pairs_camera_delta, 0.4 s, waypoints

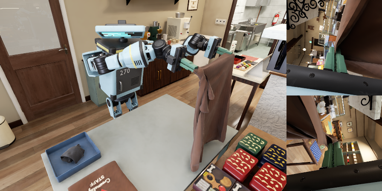R 203 -111 638, 58 54 -61, 9 -78 -61, 2. L 448 -217 822, 64 51 -57, -9 79 61, 3. Base. Camera 1649, 0 -86 -51

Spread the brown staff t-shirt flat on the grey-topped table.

R: position x=-16 y=+16 z=+30 rotation rx=+2.7 ry=-1.5 rz=+1.5 grip=-2 | L: position x=-14 y=+15 z=+30 rotation rx=+2.6 ry=-1.7 rz=+2.0 grip=-3 | base forward=+0 left=+0 turn_left=+0.0
